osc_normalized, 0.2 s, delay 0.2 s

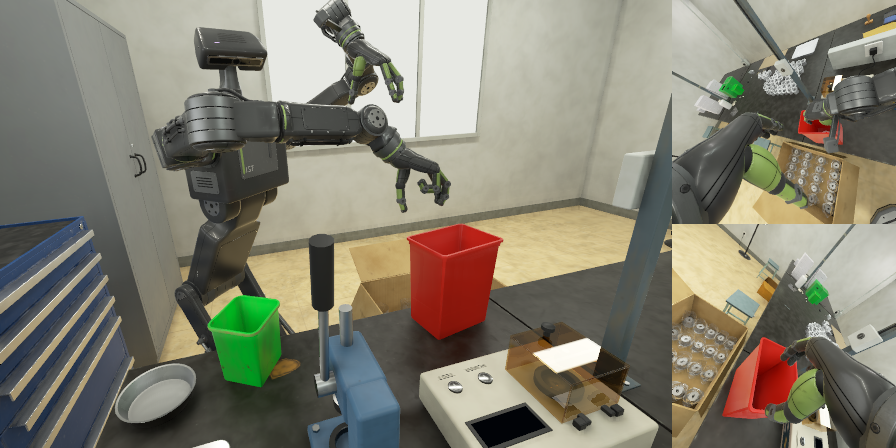R 597 -18 1086, 12 5 -99, 77 62 12, 70, tips 15 4 124, 23 89 125, 6 90 126, -10 40 66, -21 39 60. L 449 50 1320, 0 0 -100, -100 0 0, 96, tips 15 12 123, 21 -106 124, 4 -106 125, -13 -107 122, -28 -104 102. Camera 783 -740 1300, -47 82 -33, 87 48 -5

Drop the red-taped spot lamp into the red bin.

[-0.066, -0.022, 0.012, 0.000, 0.000, 0.000, -0.47, 0.000, 0.000, 0.000, 0.000, 0.000, 0.000, 0.000, 0.000, 0.000, 0.000, 0.000, 0.000, 0.000, 0.000, 0.000, 0.000, 0.000, 0.000, 0.000, 0.000, 0.000, -1.00, 0.000, 0.000, 0.000, 0.000, 0.000, 0.000, 0.000, 0.000, 0.000, 0.000, 0.000, 0.000, 0.000, 0.000, 0.000]
